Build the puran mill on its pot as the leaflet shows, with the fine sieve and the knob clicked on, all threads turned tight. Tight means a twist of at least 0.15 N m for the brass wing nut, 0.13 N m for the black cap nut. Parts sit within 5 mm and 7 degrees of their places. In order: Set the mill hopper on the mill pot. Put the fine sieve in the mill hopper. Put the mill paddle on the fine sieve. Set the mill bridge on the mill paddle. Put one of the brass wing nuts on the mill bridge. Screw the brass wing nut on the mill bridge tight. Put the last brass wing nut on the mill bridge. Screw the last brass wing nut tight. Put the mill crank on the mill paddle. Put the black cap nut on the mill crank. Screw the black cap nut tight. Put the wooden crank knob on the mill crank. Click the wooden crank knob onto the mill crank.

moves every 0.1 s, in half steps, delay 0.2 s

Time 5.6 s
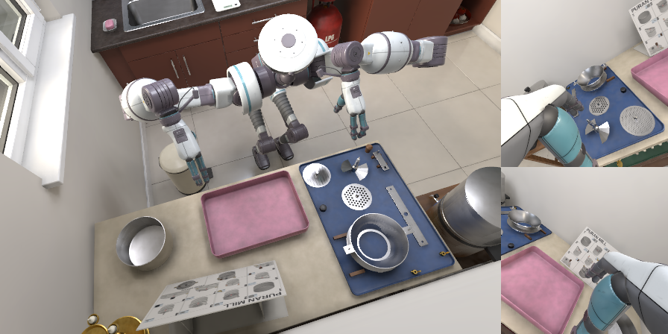C559 R435701373500600499538499407119t521486652i530630654m506630655e356716457 L572724427500600501463499593119t521514652i530370654m506370654e662705495

hold
R500498500 L500498500
R500492500e499490504 L500492500e498502493
R500484503e499480507 L499484501e497502489
R500476503e496470510 L499478501e497496489
R500472503e497464511 L499472501e497488492
R499464501e498454514 L499464501e496478496
R499460501e498448514 L500460503e494476494
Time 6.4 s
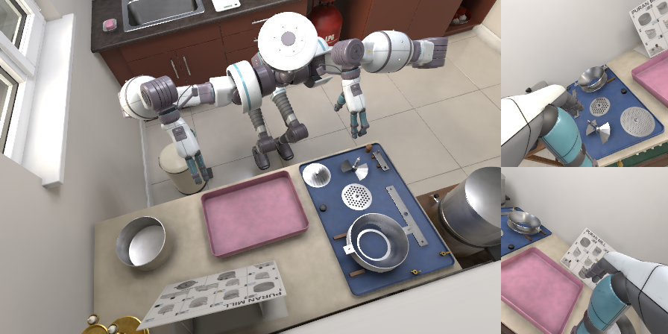C559 R435697374500600499538499407119t521486652i530630654m506630655e356710459 L572720427500600501463499593119t521514652i530370654m506370654e662704493

R499450501e498438517 L500450503499500499500e493468499
R499444501499500499500e499434518 L499446501e493466499
R499452501e499442516 L499452501e494468500
R500460500e498448514 L500458500e494468503
R500464500e497450511 L501464499e496470504
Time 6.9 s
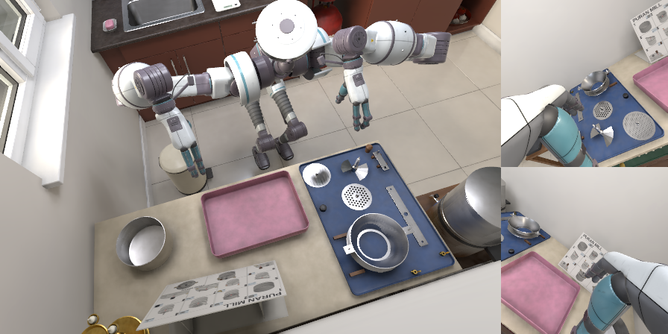C559 R435685374500600499538499407119t521486652i530630654m506630655e356694463 L572708427500600500463500593119t521514652i530370654m506370654e660696492

R500460500e497448511 L501460499e496466504
R501456501e497444511 L500458500e496464504
R500454500e499440513 L499452501e494460506
R500456500e499442513 L499456501e496462504
R500456500e499444513 L500456500e496464504
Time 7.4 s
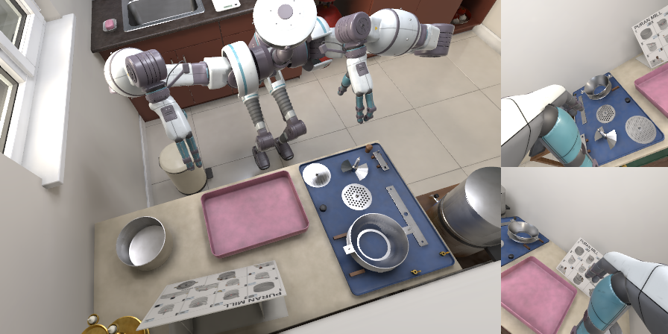C559 R435673374500600499538499407119t521486652i530630654m506630655e355680466 L572696427500600500463500593119t521514652i530370654m506370654e659688493

R500456500e500444511 L501456499e496464504
R500456500e500446511 L501456499e496464504
R499458499e499450510 L500458500e496466504
R499460499e500450508 L500460500e496466504
R500460500e500450508 L499460499e496466504
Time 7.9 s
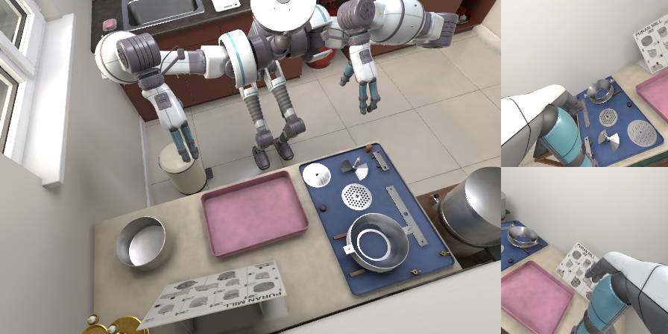C559 R435663375500600499538499407119t521486652i530630654m506630655e355666469 L572686427500600500463500593119t521514652i530370654m506370654e657678494

R501460501e500450508 L500460500e496466502
R501458499e500448508 L500460500e496466502
R501458499e500448508 L500458500e496464504
R500458500e500450508 L500460500e497464503
R500456500e502450507 L500454500e496462502
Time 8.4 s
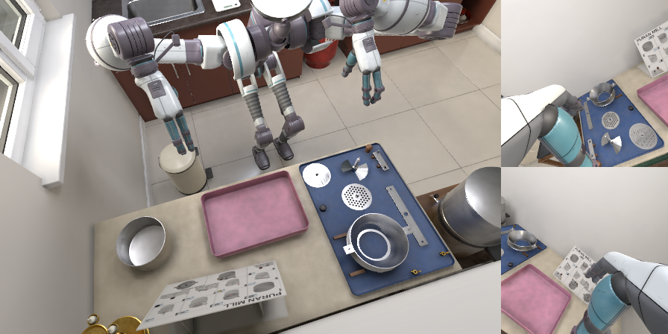C559 R435651374500600499538499407119t521486652i530630654m506630655e356653471 L572675427500600500463500593119t521514652i530370654m506370654e656669495

R499454499e502450507 L501454499e496464502
R500456500e502450507 L500456497e496464502
R500458500e502452507 L499458499e496464502
R500462500e500456506 L499462501e496466502
R500460500e502454507 L500460500e496466502
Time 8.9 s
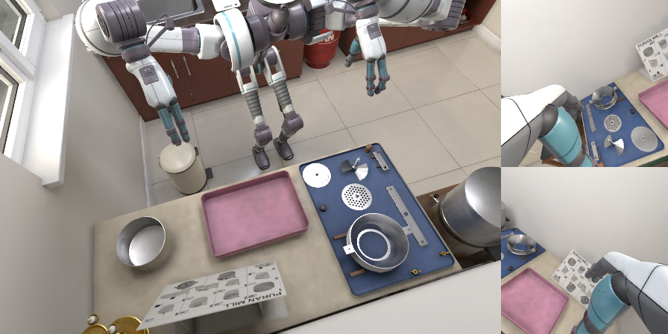C559 R435640374500600499538499407119t521486652i530630654m506630655e356640473 L572663427500600500463500593119t521514652i530370654m506370654e655660495

R500460500e500454506 L500460500e497466503
R500454500e502448507 L500454500e496462502
R500454500e502448507 L500456500e497462503
R500454500e502448507 L500454500e496462502
R500456500e502450507 L500456500e496462502
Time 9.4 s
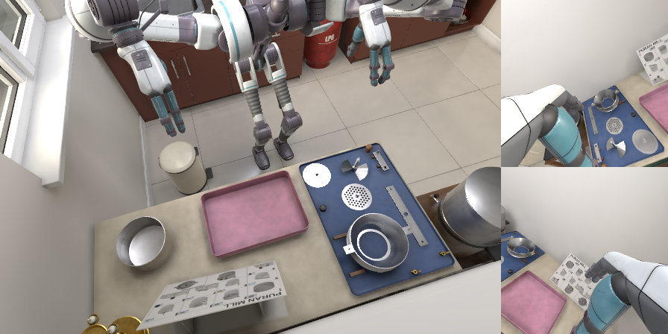C559 R435631374500600499538499407119t521486652i530630654m506630655e357627474 L572654427500600500463500593119t521514652i530370654m506370654e654651496

R500454500e500448508 L500454500e494462503
R499456501e500448508 L500456500e496460504
R499454501e500448508 L500452500e496458504
R499454501e500446508 L500454500e496460504
R500454500e502442510 L499452501e494460506
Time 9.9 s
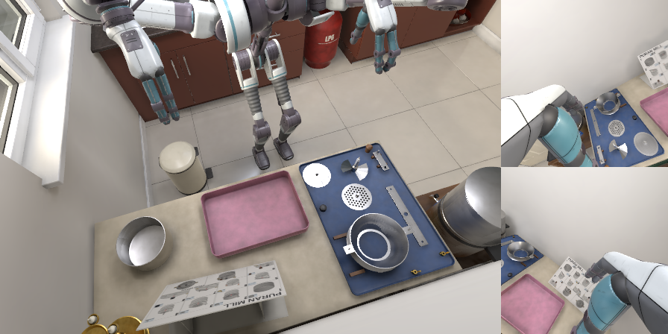C559 R435618374500600499538499407119t521486652i530630654m506630655e357614476 L572641427500600500463500593119t521514652i530370654m506370654e653641496

R500452500e500442511 L499454501e496460507
R500454500e500442511 L500456500e495460509
R500456500e500442511 L501456499e493460510
R500460500e499442513 L501460499e495462511
R501466499e499444513 L500466500e495466514
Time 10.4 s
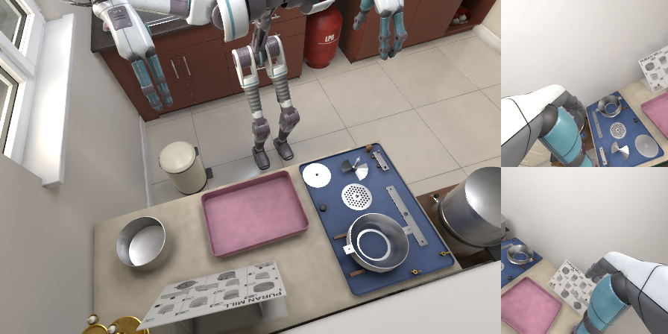C559 R435606374500600499538499407119t521486652i530630654m506630655e357599479 L572629427500600500463500593119t521514652i530370654m506370654e651630498

R501474499e497450511 L500474500e495472514
R500484497e499462507 L501484499e496484507
R501492496e502478504 L500492497e496498502
R501500496e503492500 L500500497e496510496
R501500496500500500500e501498499 L500500497500500500500
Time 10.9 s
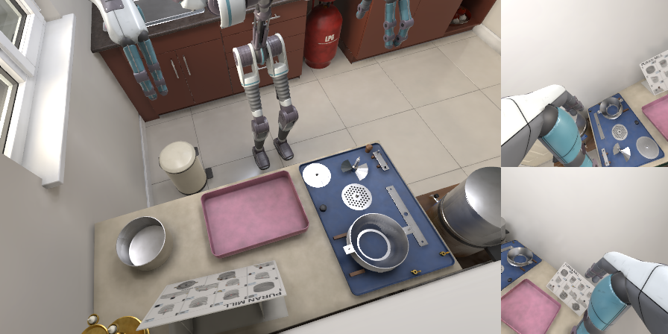C559 R435601374500600499538499407119t521486652i530630654m506630655e357588481 L572624427500600500463500593119t521514652i530370654m506370654e650625500

hold
hold
L500494503
hold
Rt502501500i500501500
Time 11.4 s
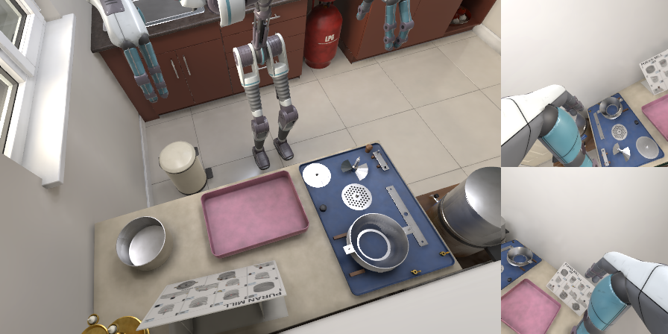C559 R435601373500600499538500407119t521486652i530630654m506630655e358588481 L572624426500600501463499593119t521514652i530370654m506370654e649626499

Rt530519503i501512495m500506499
Rt564554493i503523488m500521496
Rt571589469i506540474m500540487
Rt536607447i506536471m501548476
Rt489591447i505527475m501531481
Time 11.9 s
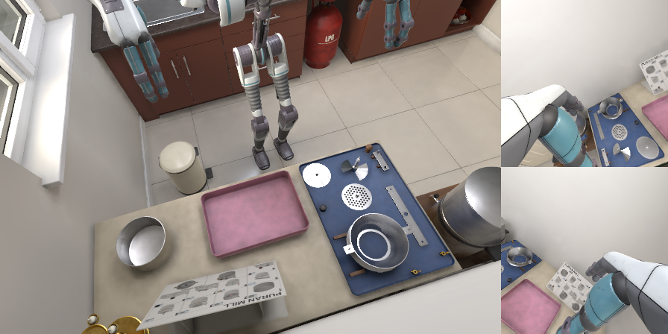C559 R435601373500600499538499407096t586536645i533651643m506653650e358588481 L572624426500600501463499593119t521514652i530370654m506370654e649626499

Rt471554468i502510489
Rt484517491i501504496m500507493
Rt495499504i501494505m500488510
Rt493489514i502482515m500424526
Rt483482519i504477517m501373493
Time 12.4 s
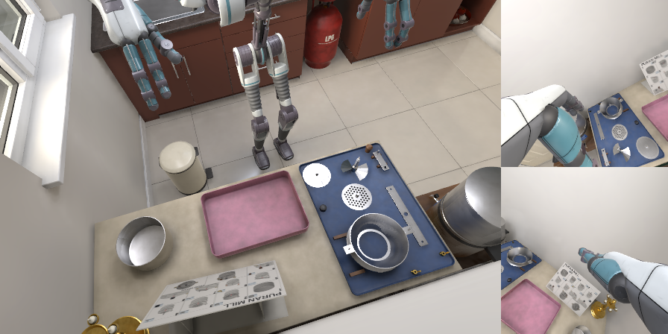C559 R435601373500600499538499407036t578624595i537673625m506687629e358588481 L572624427500600500463500593119t521514652i530370654m506370654e649626499

Rt472477516i502472516m501387439
Rt475484508i501483508m503443431
Rt484493502i500492502
Rt495499497i500496500
Rt499497501i501503498m500501493
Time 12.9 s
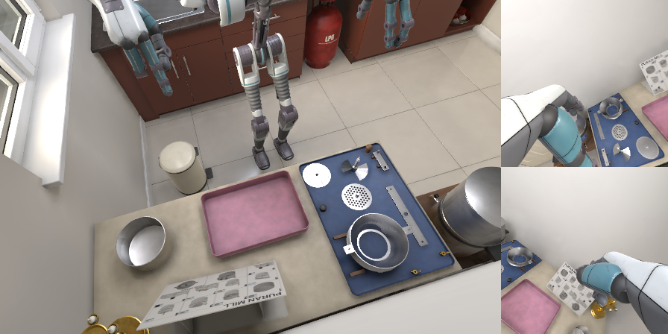C559 R435601373500600499538499407000t547599616i539634652m508549590e358588481 L572624427500600500463500593119t521514652i530370654m506370654e649626499

Ri501502498
R497500500
R496504499
R491510497497502500500i500501500
R487516493
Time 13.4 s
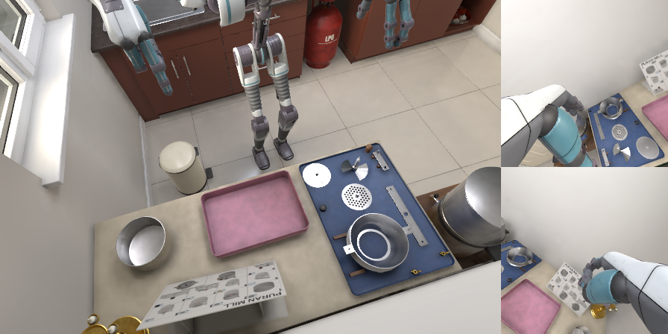C559 R435601373500600499538499407000t545596617i540635649m508550581e357588481 L572624427500600500463500593119t521514652i530370654m506370654e649626499

R483520492496502499500
R480526489494500497500
R477532489494500497500
R477538489494502497500
R478542485493502496500
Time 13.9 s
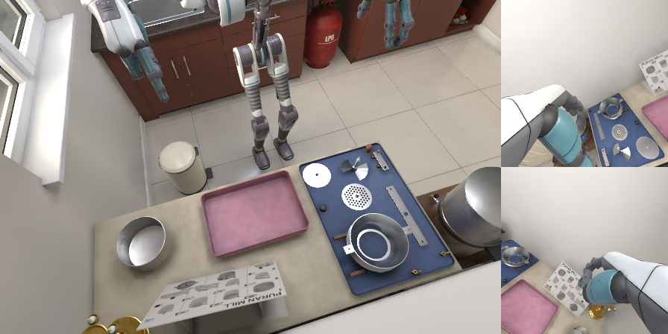C559 R431606371501600496537495407000t545596617i540636650m508550580e353596481 L572624427500600500463500593119t521514652i530370654m506370654e649626499

R481546485490500496500
R485550483490500496500
R490554482490500496500
R495556482490498496500
R501558482487498496500e483580492
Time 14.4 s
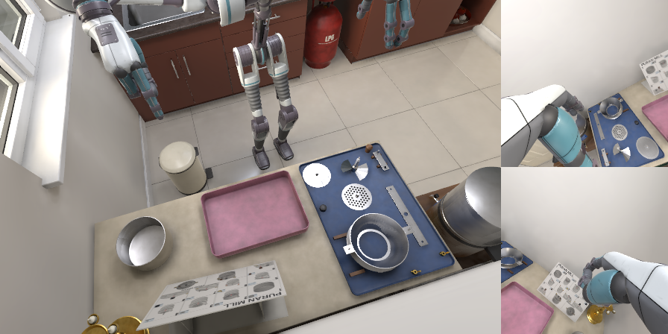C559 R427617367505599488536487407000t545596617i540636650m508550580e347612480 L572624427500600500463500593119t521514652i530370654m506370654e649626499

R511558483486496495500
R522558482484494493500
R531558482484494493500
R541562481486494495500
R550566482487492493500e511590474
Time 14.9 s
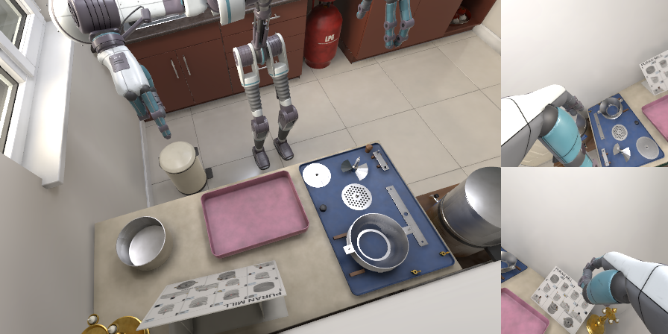C559 R430633362511596476538474411000t545596617i540636650m508550580e345635476 L572624427500600500463500593119t521514652i530370654m506370654e649626500

R558582486491492495500e518602467
R565604487496490496500e526612461
R570628487501490501500e530606465
R579644492506488503500e535602467
R589646502507488504500e539596468
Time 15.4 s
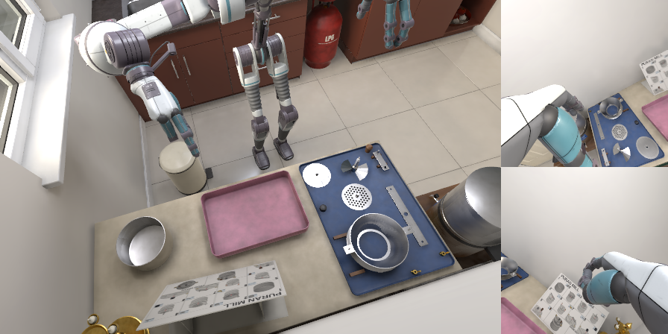C559 R443653358516594471543467416000t545596617i540636650m508550580e349660468 L572624427500600500463500593119t521514652i530370654m506370654e649626499

R597650515509486503500e545598471
R604632522506486503500
R610626530506484503500
R614616537503484503500
R617604543503482503500
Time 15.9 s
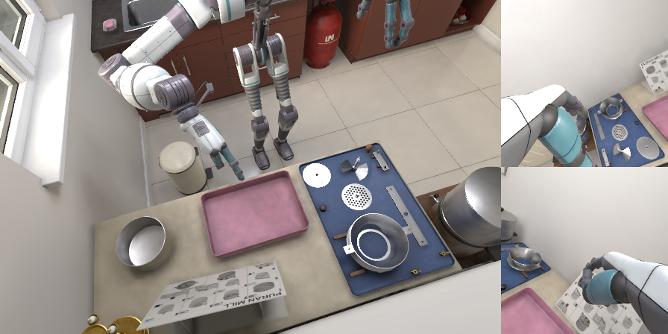C559 R466689360516596479553473419000t545596617i540636650m508550580e361684460 L572624427500600500463500593119t521514652i530370654m506370654e649626499

R616592547501482501500e557570477
R614580551501482501500e556562479
R609570554500484500500e555556483
R605560556500484500500e555554486
R597550554499484499500e553550487
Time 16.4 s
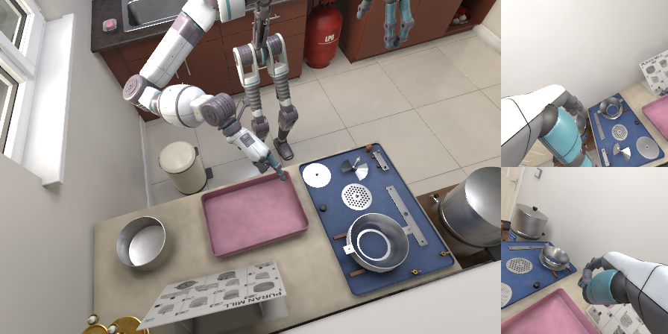C559 R496714372517597483565477428000t545596617i540636650m508550580e376702455 L572624427500600501463500593119t521514652i530370654m506370654e649626499

R590542553499484499500e549544489
R582536550499486499500e545538490
R572528546499488499500e541532492
R562524542499488499500e537528493
R552516536499490499500e530522495
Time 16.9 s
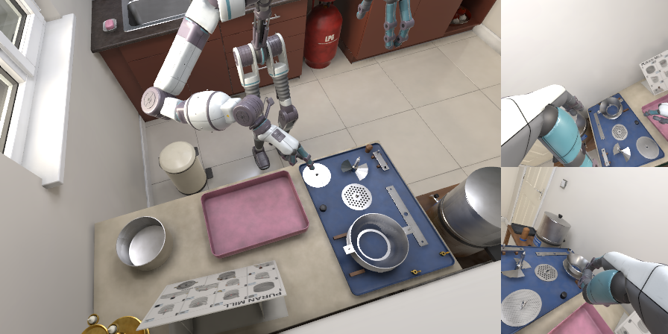C559 R520726387519597484574475438000t545596617i540636650m508550580e389713452 L572624427500600500463500593119t521514652i530370654m506370654e649626499

R542512529499492499500e525516497
R530508521499494499500e518512498
R519506515e511508500
R509504508
hold
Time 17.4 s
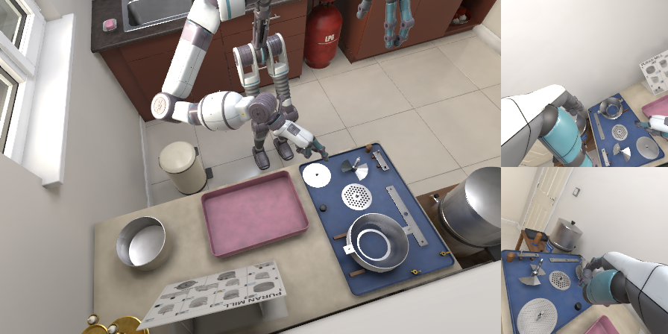C559 R530729393521597484578474443000t545596617i540636650m508550580e395717451 L572624427500600500463500593119t521514652i530370654m506370654e649626499

hold
hold
hold
B502499495
B506497486
B511494475
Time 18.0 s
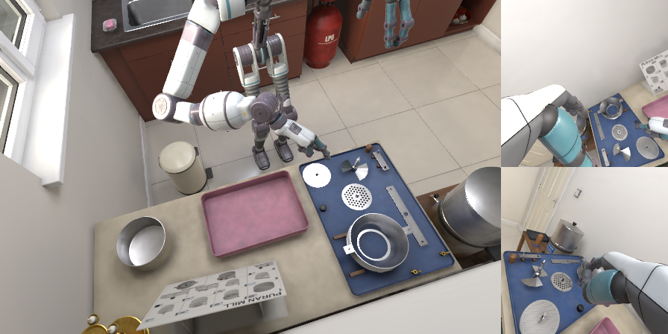C559 R530729394521597484578474443000t545596617i540636650m508550580e394717451 L572624426500600500463500593119t521514652i530370654m506370654e649626499

B516492465
B520490455
B524487445
B527485437
B530483431
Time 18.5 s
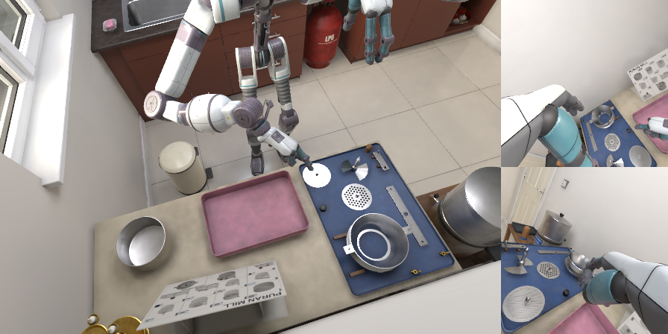C559 R503729380518597481568474431000t545596617i540636650m508550580e380717457 L550624406500600500478500597119t521514652i530370654m506370654e639626470

B532482425
B534481420
B536480416
B537479414
B537478413
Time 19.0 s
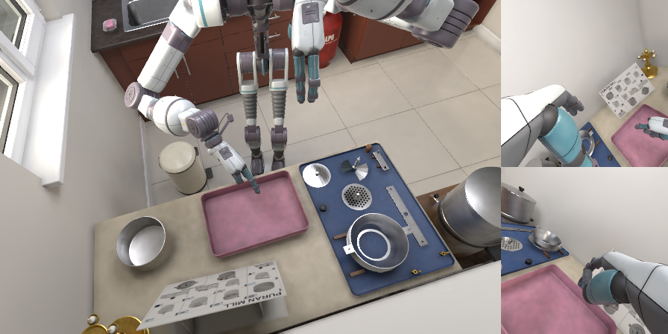C559 R457729367513597478549474417000t545596617i540636650m508550580e354717473 L508624381500600501502499600119t521514652i530370654m506370654e608626418

B537478414
B536479416
B534480419
B532482424
B530483430
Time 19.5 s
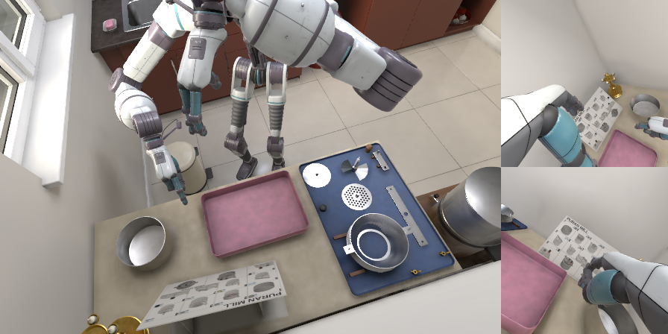C559 R398730367506597475522474406000t545596617i540636650m508550580e332717499 L451624364501600501532499595119t521514652i530370654m506370654e557626371

B528485436
B524487444
B520489453
B516492463
L506498503 B512494473
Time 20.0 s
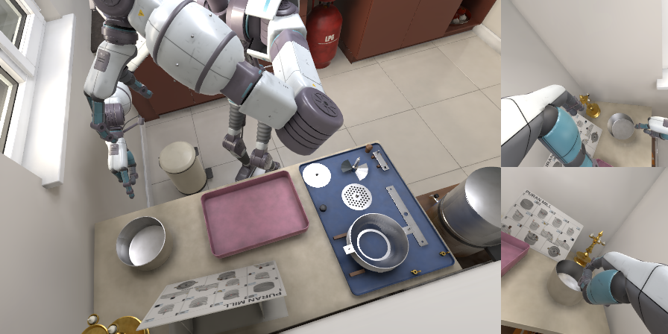C559 R357730377501597474502474403000t545596617i540636650m508550580e320717521 L408624364501600500551499586119t521514652i530370654m506370654e513626347

B507497484
hold
hold
hold
hold
